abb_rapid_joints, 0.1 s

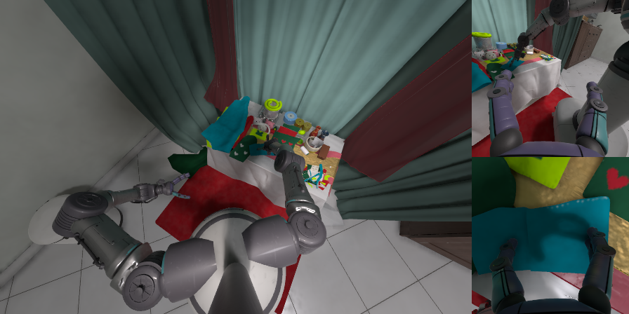R joints 77 22 25 37 138 18 -76, 474 -310 12, 43 -11 -90, -15 -99 5, 81, tips 0 -46 96, 8 47 97, -8 47 97. L joints 105 44 17 97 40 -71 -62, 285 126 202, -7 -99 -7, -99 7 8, 83, tips 0 50 96, 8 -49 97, -8 -49 97. Torso joints 22. Camera 42 -16 824, 46 -12 -88, -25 -97 0
T_ROB_R: MoveAbsJ [76.7,22.1,25.1,37.3,137.9,17.9,-75.6], vmax, fine, tool0;
T_ROB_R: g_MoveTo 81.2;
T_ROB_R: Set_thumb [0.0,-45.7,96.4];
T_ROB_R: Set_index [7.6,46.9,96.8];
T_ROB_R: Set_middle [-7.6,46.8,97.0];
T_ROB_L: MoveAbsJ [104.8,43.8,17.3,96.5,40.5,-70.9,-61.6], vmax, fine, tool0;
T_ROB_L: g_MoveTo 83.2;
T_ROB_L: Set_thumb [0.0,50.0,96.0];
T_ROB_L: Set_index [7.6,-49.4,96.7];
T_ROB_L: Set_middle [-7.6,-49.4,96.7];
Set_torso [21.7];

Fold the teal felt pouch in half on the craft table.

T_ROB_R: MoveAbsJ [76.3,21.9,24.5,35.9,138.7,21.7,-73.1], vmax, fine, tool0;
T_ROB_R: g_MoveTo 83.2;
T_ROB_R: Set_thumb [0.0,-51.4,94.5];
T_ROB_R: Set_index [7.6,47.2,96.6];
T_ROB_R: Set_middle [-7.6,48.3,96.9];
T_ROB_L: MoveAbsJ [104.9,43.7,17.3,96.6,40.5,-70.9,-61.5], vmax, fine, tool0;
